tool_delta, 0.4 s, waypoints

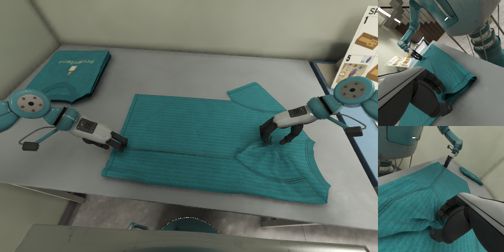R 286 459 253, -3 98 -17, -98 1 22, 35, tips 15 22 124, 21 72 125, 4 72 125. L -247 462 229, 8 100 6, -99 7 12, 35, tips 15 -22 124, 21 -72 125, 4 -72 125. Base. Head 3 56. Camera 494, 0 83 56, 100 0 0

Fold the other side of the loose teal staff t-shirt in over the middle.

R485504462501493503501t500500500i500500500m500500500 L482504472500500500500t500500501i500500500m500499500 B500500500 E501500
